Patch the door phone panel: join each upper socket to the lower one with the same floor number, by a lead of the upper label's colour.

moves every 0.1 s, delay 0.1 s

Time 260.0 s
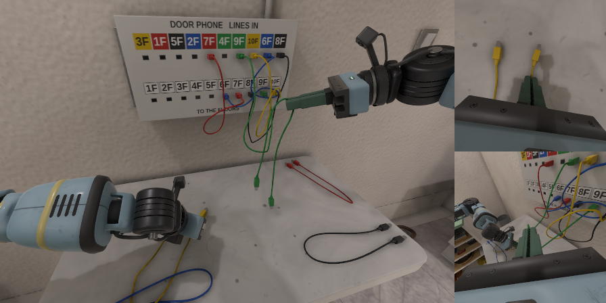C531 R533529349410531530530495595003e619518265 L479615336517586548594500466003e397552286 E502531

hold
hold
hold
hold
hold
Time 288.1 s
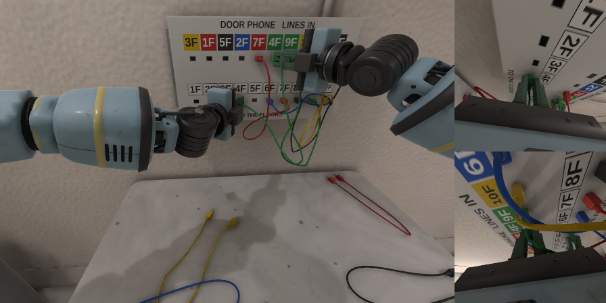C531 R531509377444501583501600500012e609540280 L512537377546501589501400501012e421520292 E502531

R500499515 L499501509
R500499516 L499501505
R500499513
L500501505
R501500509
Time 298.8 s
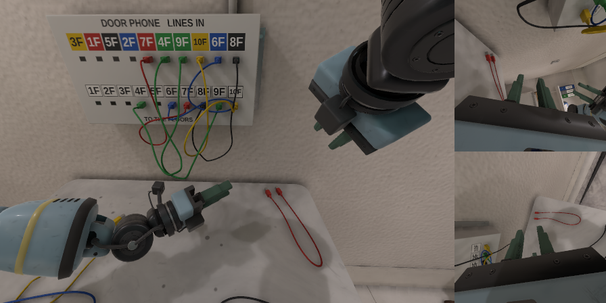C531 R543534322515573567547554430028e609513271 L503578336585493552517410460028e391549283 E502531

hold
hold
hold
R496510498498500496500 L502504497500503503500
R493522495495500492500 L504508493499507506500
R490533491493501490500 L505511492500510509500
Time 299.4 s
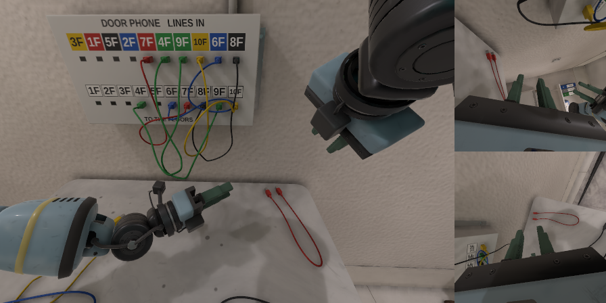C531 R542537321518574565549550429028e607513271 L504579335587496549519410459028e391549283 E502531

R489541487492503488500e477502515 L506513491502511511500
R491545483492506488500e472494512 L505515492504512512500
R493544480493509491500e472491509 L504516494506512511500
R497541477494512493500e474493508 L502516497508511510500
R500538476495515495500e475494507 L501516499510510509500
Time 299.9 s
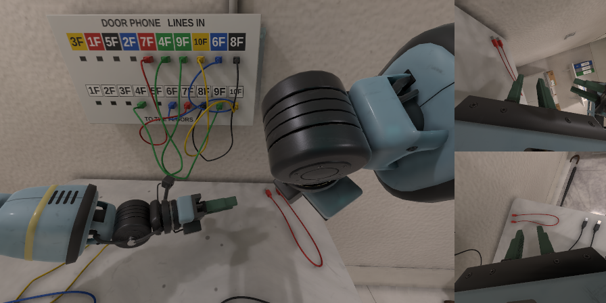C531 R538560313539577551549530418028e595512278 L506587331595511531526418449028e392545284 E502531

R501536475496516495500e474495507 L499516501513509508500
R501532474497515495500e472495506 L499516502514508506500
R500529473497515494500e470497506 L502515502514507506500
R499527473497515492500e468502508 L507513501514506507500
R499524474496513491500e464500505 L513511498514506507500
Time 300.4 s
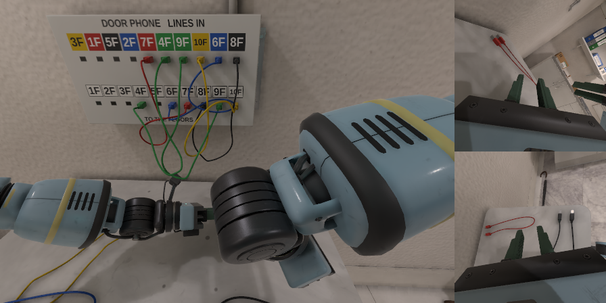C531 R538578299560574532525520405028e579509282 L507595332597518519526438426028e399541287 E502531

R499521473496512490500e464501504 L517510496514507508500
R498518474495512489500e465505504 L520508493513507509500
R498518474494511489500e464506502 L523507492513506510500
R501522475494511489500e469513504 L525506491513506510500
R505526476495511490500e477521507 L526505490512506509500
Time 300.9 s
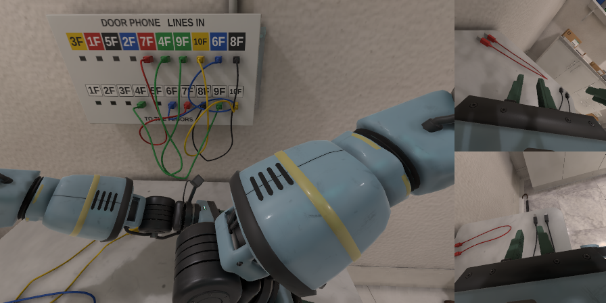C531 R538588286577563512508510401028e560511284 L516599329595528513524460411028e408540291 E502531

R509527482496508493500 L523504491510505508500
R510525489497504496500 L519503492508505506500
R508519495498502498500 L514501495506503504500
R506511498 L508502497503502503500
R503505499 L503501498
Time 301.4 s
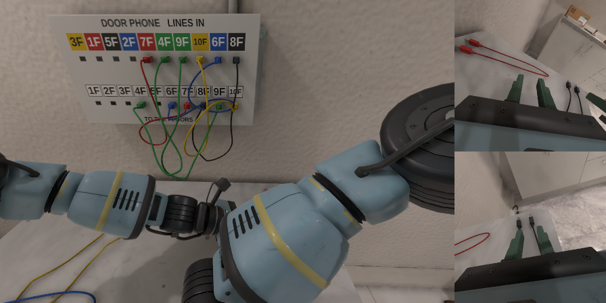C531 R542602277585553498496503400028e553522288 L528602325592538511519481404028e416539294 E502531

R501502500500500500500
hold
L500500500
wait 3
L500501500
hold
hold
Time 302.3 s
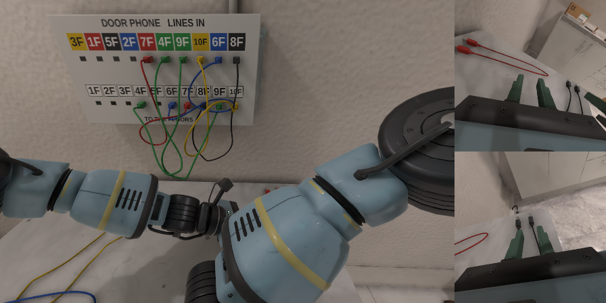C531 R543603277585553498496503400028e553523288 L528602325592539510518481404028e418538294 E502531

hold
R511502499499500499500
R522506499
R530514498499499498500
R532520498498499498500e513508503
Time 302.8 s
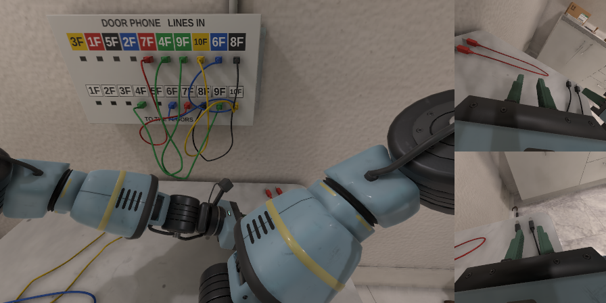C531 R549605277585552498496502400028e556523289 L528602325592539510518481404028e418538294 E502531

R524520499e509511503
R513517500500499499500e503512503
R505513500 L500500500501500500500
R501508500
R500503500
